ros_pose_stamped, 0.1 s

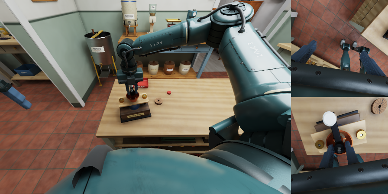R 473 -112 187, 1 0 -100, -19 -98 0, 28. L 421 292 300, 0 0 -100, 0 -100 0, 110. Base. Head -23 46. Camera 104 -31 528, 64 -27 -72, -39 -92 0
right_pose: {position: {x: 0.4728, y: -0.1125, z: 0.1872}, orientation: {x: 0.995, y: -0.096, z: 0.003, w: 0.000}}
right_gripper: {position: 0.0281}
left_pose: {position: {x: 0.4207, y: 0.2920, z: 0.2997}, orientation: {x: -1.000, y: 0.000, z: 0.000, w: 0.000}}
left_gripper: {position: 0.1100}
base: {forward: 0.0000, left: 0.0000, turn_left: 0.000}
head: {pan: -0.398, tilt: 0.799}

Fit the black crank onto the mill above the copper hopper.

right_pose: {position: {x: 0.4729, y: -0.1124, z: 0.1867}, orientation: {x: 0.995, y: -0.096, z: 0.002, w: 0.000}}
right_gripper: {position: 0.0379}
left_pose: {position: {x: 0.4208, y: 0.2920, z: 0.2997}, orientation: {x: -1.000, y: 0.000, z: 0.000, w: 0.000}}
head: {pan: -0.397, tilt: 0.798}
